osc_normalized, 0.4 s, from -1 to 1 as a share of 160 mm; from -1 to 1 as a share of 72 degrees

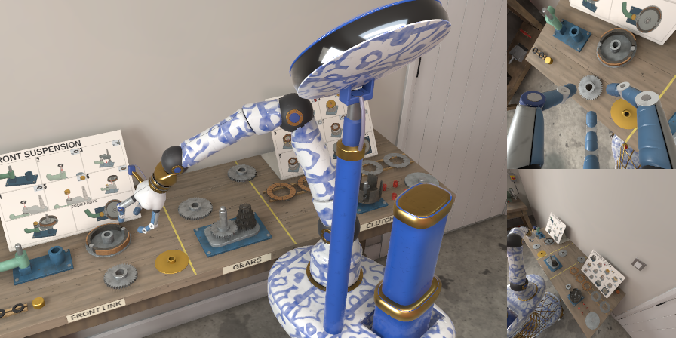R 501 360 195, 44 36 -82, -21 -85 -48, 52, tips 0 -34 146, 30 17 146, -29 17 147. Base. Camera -603 923 1162, 61 -56 -56, -69 -72 -2

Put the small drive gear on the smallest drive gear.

[0.065, 0.293, -0.472, -0.121, 0.172, 0.002, 0.27, 0.000, 0.000, 0.000, 0.000, 0.000, 0.000, 0.000, 0.000, 0.000, 0.000, 0.000, 0.000]
